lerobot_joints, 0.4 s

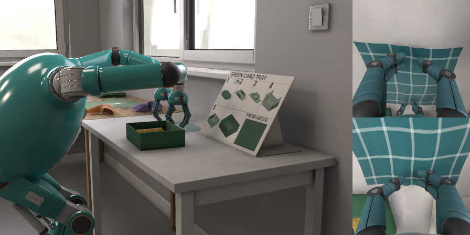R joints 122 48 -77 87 95 -89 66, 563 -58 32, -1 0 -100, 100 0 -1, 23, tips 0 -21 145, 12 20 146, -12 19 146. L joints 132 59 -96 94 -77 78 60, 564 130 31, 0 0 -100, 100 -1 0, 23, tips 0 21 145, 12 -20 147, -12 -20 147. Torso joints 272. Base. Camera -93 -1705 365, 36 92 -17, 93 -37 -1
{"right_j1.pos": 122.3, "right_j2.pos": 47.8, "right_j3.pos": -77.4, "right_j4.pos": 86.9, "right_j5.pos": 95.2, "right_j6.pos": -89.3, "right_j7.pos": 66.4, "right_grip.pos": 18, "right_thumb_x.pos": 0.0, "right_thumb_y.pos": -20.8, "right_thumb_z.pos": 145.3, "right_index_x.pos": 11.5, "right_index_y.pos": 19.8, "right_index_z.pos": 146.5, "right_middle_x.pos": -11.5, "right_middle_y.pos": 19.2, "right_middle_z.pos": 146.4, "left_j1.pos": 132.3, "left_j2.pos": 59.3, "left_j3.pos": -95.8, "left_j4.pos": 93.8, "left_j5.pos": -76.5, "left_j6.pos": 77.6, "left_j7.pos": 59.5, "left_grip.pos": 18, "left_thumb_x.pos": 0.0, "left_thumb_y.pos": 20.6, "left_thumb_z.pos": 145.2, "left_index_x.pos": 11.5, "left_index_y.pos": -19.8, "left_index_z.pos": 146.6, "left_middle_x.pos": -11.5, "left_middle_y.pos": -19.6, "left_middle_z.pos": 146.6, "t1.pos": 272.2, "forward.pos": 0.0, "left.pos": 0.0, "turn_left.pos": 0.0}

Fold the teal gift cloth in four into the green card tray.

{"right_j1.pos": 121.9, "right_j2.pos": 47.8, "right_j3.pos": -77.5, "right_j4.pos": 87.2, "right_j5.pos": 94.8, "right_j6.pos": -88.9, "right_j7.pos": 66.6, "right_grip.pos": 16, "right_thumb_x.pos": 0.0, "right_thumb_y.pos": -18.8, "right_thumb_z.pos": 145.3, "right_index_x.pos": 11.5, "right_index_y.pos": 17.8, "right_index_z.pos": 146.5, "right_middle_x.pos": -11.5, "right_middle_y.pos": 17.1, "right_middle_z.pos": 146.4, "left_j1.pos": 132.2, "left_j2.pos": 59.3, "left_j3.pos": -95.8, "left_j4.pos": 94.3, "left_j5.pos": -76.8, "left_j6.pos": 77.3, "left_j7.pos": 59.9, "left_grip.pos": 16, "left_thumb_x.pos": 0.0, "left_thumb_y.pos": 18.6, "left_thumb_z.pos": 144.3, "left_index_x.pos": 11.5, "left_index_y.pos": -17.8, "left_index_z.pos": 146.6, "left_middle_x.pos": -11.5, "left_middle_y.pos": -17.6, "left_middle_z.pos": 145.6, "t1.pos": 272.2, "forward.pos": -0.2, "left.pos": -0.2, "turn_left.pos": 0.0}
